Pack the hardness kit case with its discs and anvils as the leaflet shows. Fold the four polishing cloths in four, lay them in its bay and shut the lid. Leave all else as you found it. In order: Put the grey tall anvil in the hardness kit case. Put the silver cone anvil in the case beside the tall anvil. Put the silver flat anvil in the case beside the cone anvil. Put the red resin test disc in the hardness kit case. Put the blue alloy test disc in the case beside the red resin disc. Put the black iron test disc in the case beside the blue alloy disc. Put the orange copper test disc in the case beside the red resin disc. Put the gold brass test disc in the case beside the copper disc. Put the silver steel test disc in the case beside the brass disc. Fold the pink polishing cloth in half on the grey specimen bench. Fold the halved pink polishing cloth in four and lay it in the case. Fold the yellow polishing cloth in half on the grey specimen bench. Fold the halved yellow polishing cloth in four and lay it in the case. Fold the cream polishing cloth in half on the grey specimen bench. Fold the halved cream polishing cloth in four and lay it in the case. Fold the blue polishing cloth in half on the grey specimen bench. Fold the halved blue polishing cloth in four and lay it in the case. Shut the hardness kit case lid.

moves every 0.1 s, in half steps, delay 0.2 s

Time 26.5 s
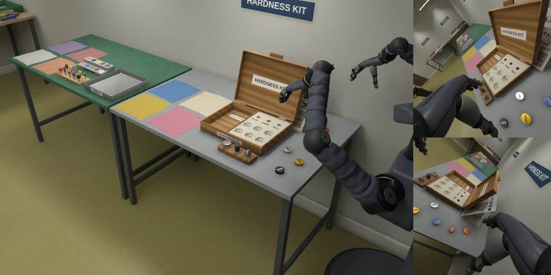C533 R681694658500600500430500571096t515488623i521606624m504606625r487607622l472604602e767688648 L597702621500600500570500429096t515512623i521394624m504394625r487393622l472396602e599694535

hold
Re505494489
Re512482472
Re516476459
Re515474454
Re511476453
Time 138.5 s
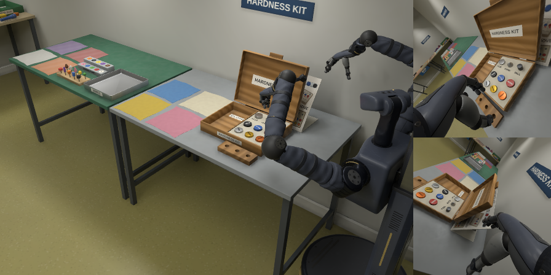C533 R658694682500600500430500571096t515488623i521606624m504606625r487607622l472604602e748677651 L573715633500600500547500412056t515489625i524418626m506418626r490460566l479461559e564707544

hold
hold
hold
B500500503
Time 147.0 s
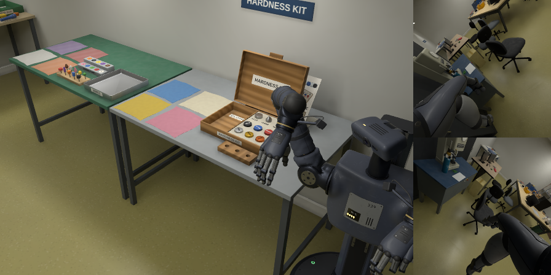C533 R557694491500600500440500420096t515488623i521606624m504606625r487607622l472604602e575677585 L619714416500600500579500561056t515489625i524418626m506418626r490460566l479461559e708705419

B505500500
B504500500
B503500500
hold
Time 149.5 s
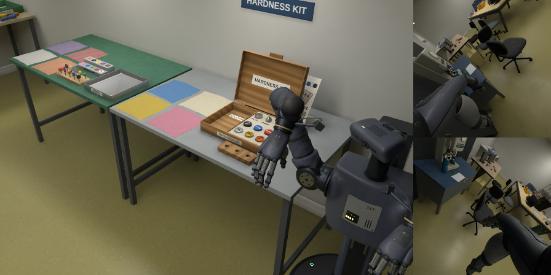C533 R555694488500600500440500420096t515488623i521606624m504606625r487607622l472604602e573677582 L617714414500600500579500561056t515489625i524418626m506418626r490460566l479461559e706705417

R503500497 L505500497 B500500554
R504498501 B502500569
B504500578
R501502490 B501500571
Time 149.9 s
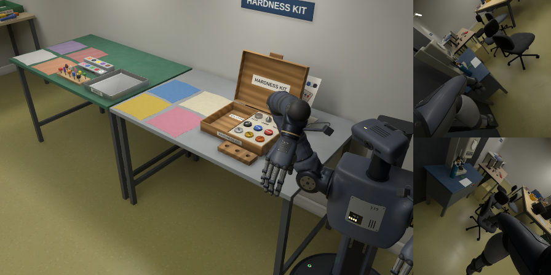C533 R562694476500600499450500413096t515488623i521606624m504606625r487607622l472604602e570677575 L633713410500600499571501571056t515489625i524418626m506418626r490460566l479461559e717705422

B499500565
L502496507 B498500557
R500498506 B498500546
R498500501 L498500499 B499500532
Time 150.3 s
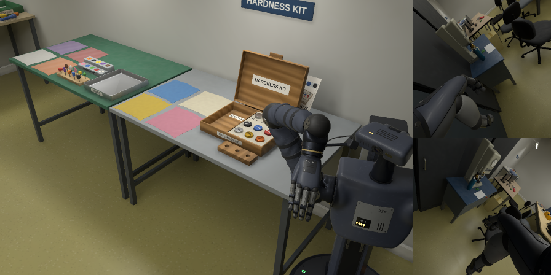C533 R577694454500600500470500405096t515488623i521606624m504606625r487607622l472604602e563677551 L660714405500600500554500584056t515489625i524418626m506418626r490460566l479461559e741705436

B500500515
R495500503 L494500500 B506500503
B519500499
R497502497 B535500499
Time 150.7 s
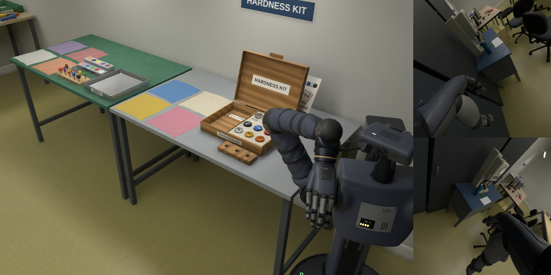C533 R583694448500600500477500403096t515488623i521606624m504606625r487607622l472604602e561677541 L671713406500600499547501588056t515489625i524418626m506418626r490460566l479461559e750705444

B546500500
B549500500
B544500500
B533500500
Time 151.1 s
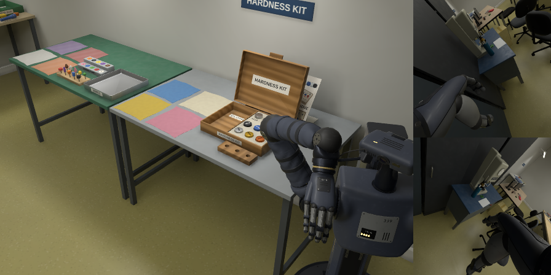C533 R579695433500600500477500403096t515488623i521606624m504606625r487607622l472604602e558677529 L666714390500600500547500588056t515489625i524418626m506418626r490460566l479461559e747705432

B516500500
B504500498
B501500494
B504500488
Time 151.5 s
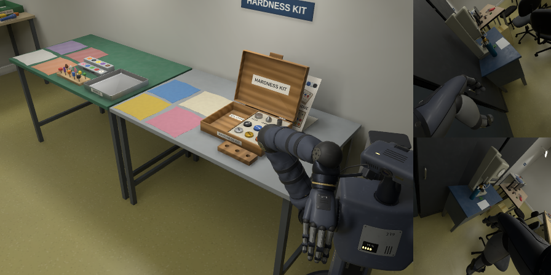C533 R576695421500600501477501403096t515488623i521606624m504606625r487607622l472604602e555677515 L663714378500600500548500588056t515489625i524418626m506418626r490460566l479461559e744705417

B508500481
B511500476
B513500471
B515499466
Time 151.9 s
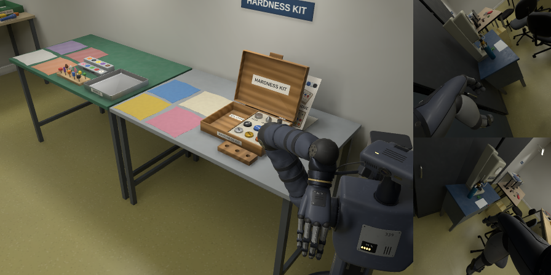C533 R572694423500600500472500404096t515488623i521606624m504606625r487607622l472604602e555677518 L656714376500600500552500585056t515489625i524418626m506418626r490460566l479461559e738705410

L498500501 B517499461
B519499458
R498502499 B521499454
B523499448
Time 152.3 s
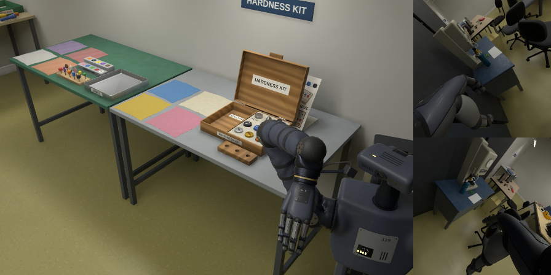C533 R562694426500600500463500407096t515488623i521606624m504606625r487607622l472604602e555677521 L641714371500600500560501580056t515489625i524418626m506418626r490460566l479461559e728705399

B525498443
R498500501 B527498439
B528498437
L498500499 B530498435
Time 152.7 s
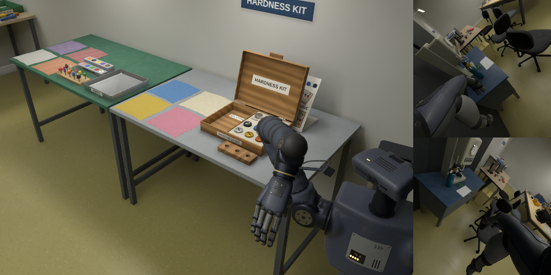C533 R544694434500600500446500416096t515488623i521606624m504606625r487607622l472604602e555677529 L612714365500600500574500567056t515489625i524418626m506418626r490460566l479461559e700705374

B531498430
B532497427
B534497423
B535497423
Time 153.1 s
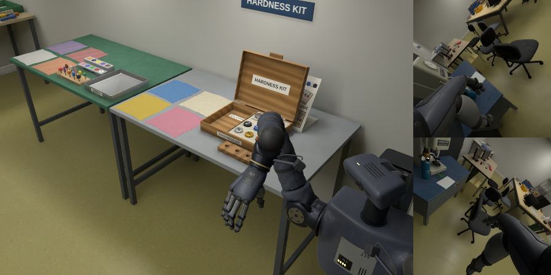C533 R529694445500600500431500427096t515488623i521606624m504606625r487607622l472604602e556677535 L582714364500600500585500552056t515489625i524418626m506418626r490460566l479461559e675705359

B536497421
B536497419
L499498502 B537497417
B537497416
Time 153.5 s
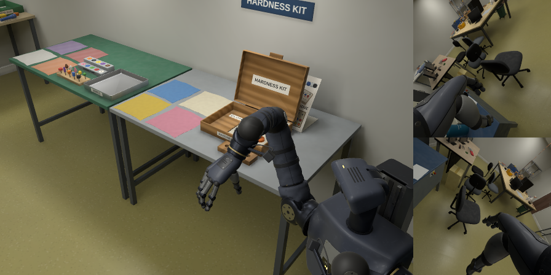C533 R512694463500600500416500446096t515488623i521606624m504606625r487607622l472604602e561677544 L544714371500600500595500530056t515489625i524418626m506418626r490460566l479461559e634705344

B537496415
B537496415
B537496417
R501500502 B537496419
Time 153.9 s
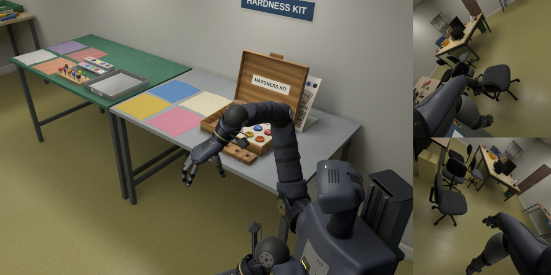C533 R499694487500600500405500470096t515488623i521606624m504606625r487607622l472604602e567677552 L506714390500600500600500504056t515489625i524418626m506418626r490460566l479461559e586705340

B537496418
B537496419
B536497421
B534497424
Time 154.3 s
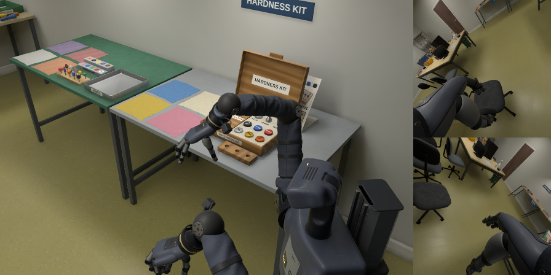C533 R493694516500600500400500499096t515488623i521606624m504606625r487607622l472604602e578677559 L472714421500600500597500475056t515489625i524418626m506418626r490460566l479461559e528705353

B533497425
B533497428
B532497432
B530497435
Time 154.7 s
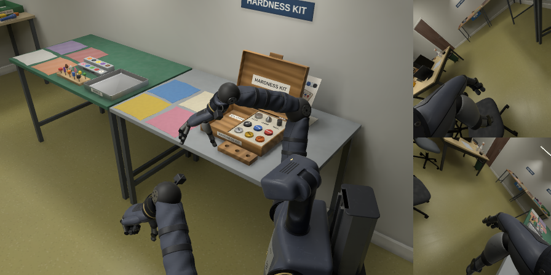C533 R494694540500600500403500523096t515488623i521606624m504606625r487607622l472604602e587677562 L451714453500600500588500453056t515489625i524418626m506418626r490460566l479461559e490705373

B528497439
R502498499 B526498444
B525498448
L501500498 B523498451
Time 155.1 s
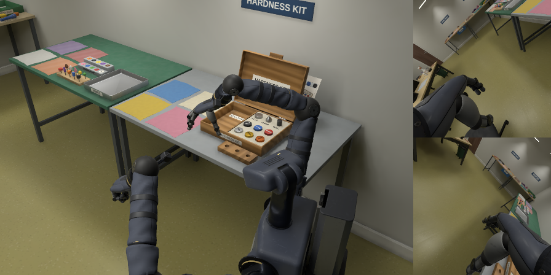C533 R499695558500600500408500540096t515488623i521606624m504606625r487607622l472604602e594677562 L441714480500600500578500437056t515489625i524418626m506418626r490460566l479461559e467705392

L501500498 B521498456
R500500500 B519498461
B517499465
B515499470
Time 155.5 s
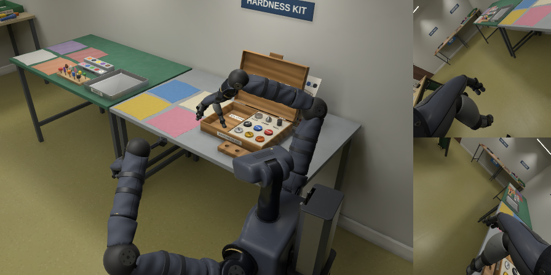C533 R506695573500600500416500554096t515488623i521606624m504606625r487607622l472604602e600677562 L436714505500600500567500426056t515489625i524418626m506418626r490460566l479461559e447705414

B513499473
B511499477
L501500498 B508499482
R499498498 B506499487
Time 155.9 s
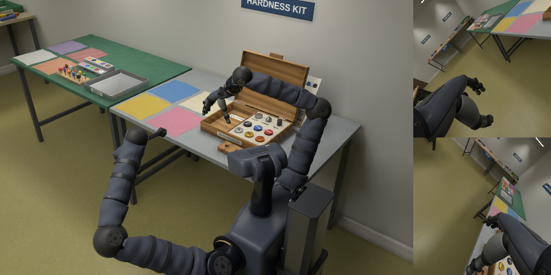C533 R511694581500600500421500562096t515488623i521606624m504606625r487607622l472604602e604677561 L435714521500600500560500420056t515489625i524418626m506418626r490460566l479461559e437705430

B503499491
R501500498 B502499495
B503499497
B509499498
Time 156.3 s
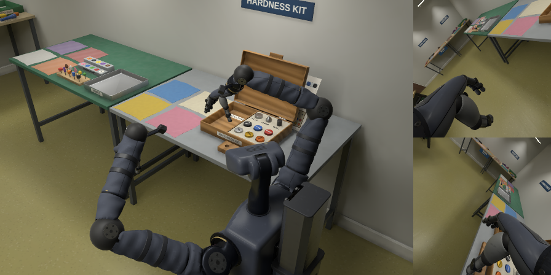C533 R512694584500600500423500564096t515488623i521606624m504606625r487607622l472604602e605677561 L434714526500600500557500418056t515489625i524418626m506418626r490460566l479461559e433705437

B515499500
B522499504
B529500507
B535500510
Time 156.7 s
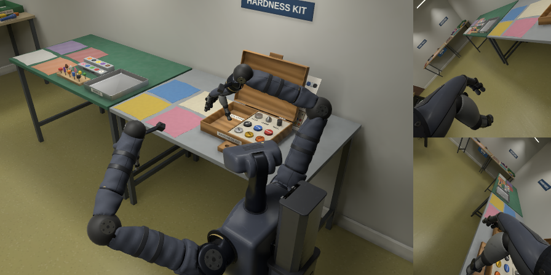C533 R511694588500600500425500566096t515488623i521606624m504606625r487607622l472604602e604677563 L432714531500600500556501417056t515489625i524418626m506418626r490460566l479461559e429705441

B540500510
B545501510
B551501510
R498500501 B555501508
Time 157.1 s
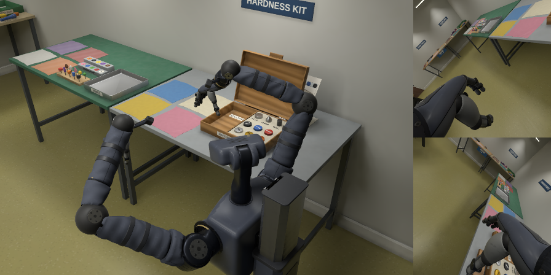C533 R499694598500600500425500566096t515488623i521606624m504606625r487607622l472604602e593677572 L420714542500600500555501417056t515489625i524418626m506418626r490460566l479461559e418705451

B559501507
B563502507
B566502506
B568502504
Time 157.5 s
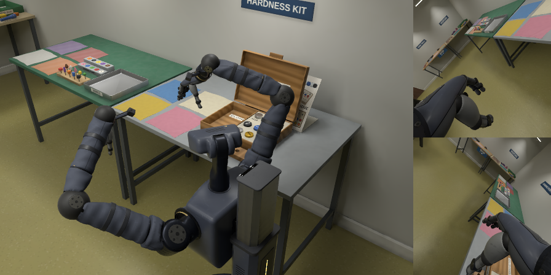C533 R479694614500600500424500565096t515488623i521606624m504606625r487607622l472604602e575677588 L401714557500600500556501417056t515489625i524418626m506418626r490460566l479461559e401705466

L498500499 B570502502
B572502501
B573502499
B573501498
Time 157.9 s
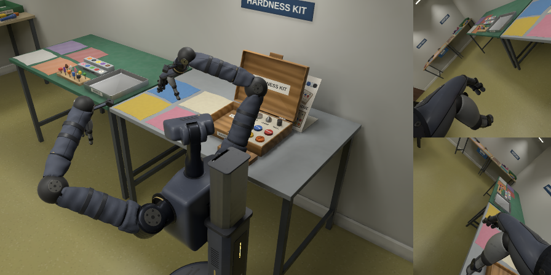C533 R452694636500600500423500564096t515488623i521606624m504606625r487607622l472604602e545677613 L374714577500600500557501418056t515489625i524418626m506418626r490460566l479461559e372705489

B572501498
B571501498
B569501498
B567501498
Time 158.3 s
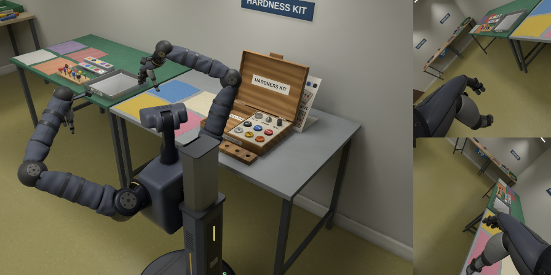C533 R427694656500600500423500564096t515488623i521606624m504606625r487607622l472604602e520677633 L350714598500600500557500418056t515489625i524418626m506418626r490460566l479461559e348705509

B564501498
B561501498
B557501498
B553501498
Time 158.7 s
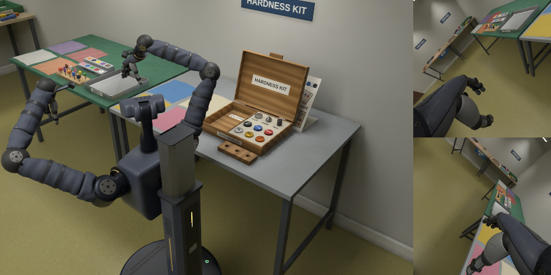C533 R405694674500600500423500564096t515488623i521606624m504606625r487607622l472604602e498677652 L328714616500600500557500418056t515489625i524418626m506418626r490460566l479461559e326705527

B548500498
B543500498
B537500499
B531500499
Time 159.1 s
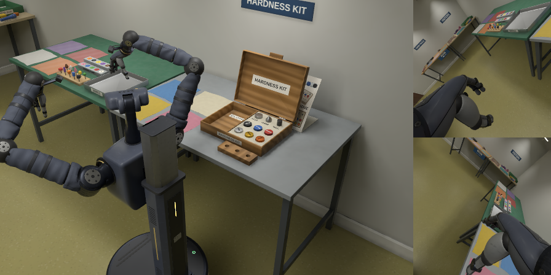C533 R391695687500600500423500564096t515488623i521606624m504606625r487607622l472604602e486677663 L313714629500600500557500418056t515489625i524418626m506418626r490460566l479461559e313705538

B525500499
B519500499
B513500500
hold
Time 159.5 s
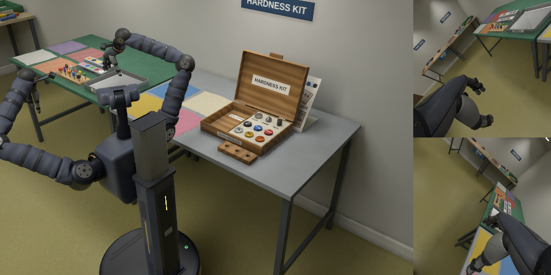C533 R380695696500600500424500564096t515488623i521606624m504606625r487607622l472604602e474677673 L303714638500600500557500418056t515489625i524418626m506418626r490460566l479461559e301705549

hold
hold
hold
hold
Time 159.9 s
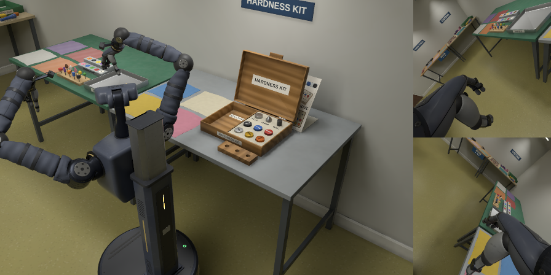C533 R380694697500600500424500565096t515488623i521606624m504606625r487607622l472604602e473677673 L302714639500600500557500418056t515489625i524418626m506418626r490460566l479461559e300705550

hold
hold
hold
hold
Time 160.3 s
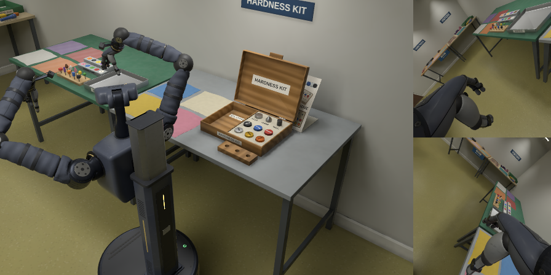C533 R379694697500600500424500564096t515488623i521606624m504606625r487607622l472604602e472677674 L302714638500600500557500418056t515489625i524418626m506418626r490460566l479461559e300705550

hold
B501500500
B507500500
B516500500
B527500499
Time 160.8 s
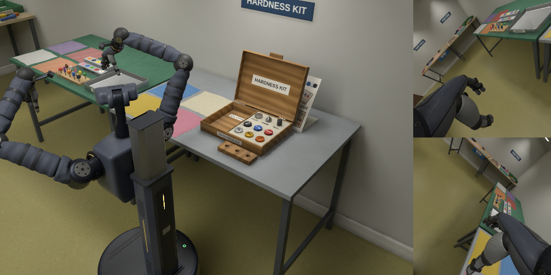C533 R379694697500600500423500564096t515488623i521606624m504606625r487607622l472604602e472677674 L302714638500600500557501418056t515489625i524418626m506418626r490460566l479461559e300705550

B537500498
B545500498
B552500498
B559500498
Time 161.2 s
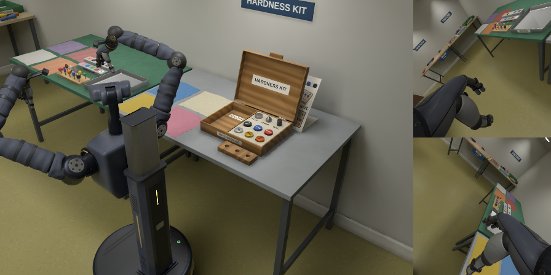C533 R369694705500600500423500564096t515488623i521606624m504606625r487607622l472604602e464677681 L292713646500600501557501418056t515489625i524418626m506418626r490460566l479461559e292705556

B563500499
B566500499
B567500500
B567500500
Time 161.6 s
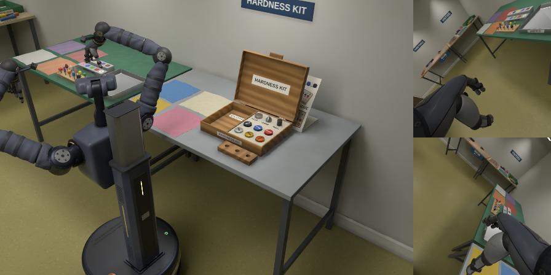C533 R349694722500600500423500564096t515488623i521606624m504606625r487607622l472604602e445677697 L272714664500600500557500418056t515489625i524418626m506418626r490460566l479461559e273705572

B565500500
B561500500
B556500500
B550500500
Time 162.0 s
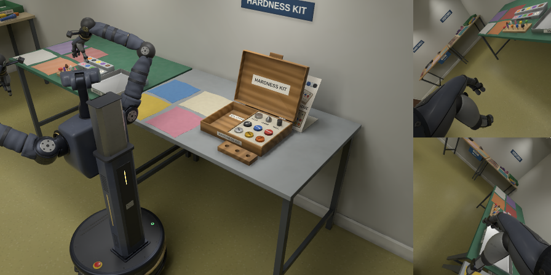C533 R327694741500600500423500564096t515488623i521606624m504606625r487607622l472604602e423677715 L249714682500600500557500418056t515489625i524418626m506418626r490460566l479461559e250705591

B542500500
B532500500
B523500500
B513500500
